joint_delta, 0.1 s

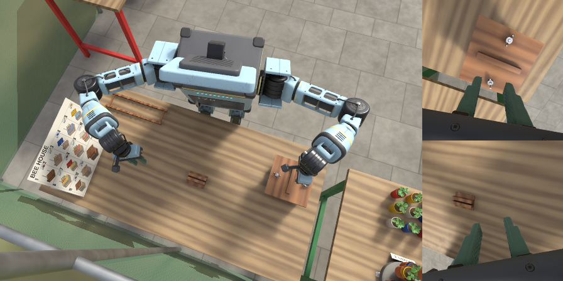R joints 118 63 -86 109 -73 85 35, 457 -277 296, 8 29 -95, 23 -94 -27, 34. L joints 136 73 -100 110 -76 103 -52, 403 400 324, 1 -1 -100, -100 1 -1, 34. Torso joints 474. Base. Camera 731 134 1540, -32 -9 -94, -18 98 -3

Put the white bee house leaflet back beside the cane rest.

R500501500502500500501500 L500501500501500500500500 B493468480
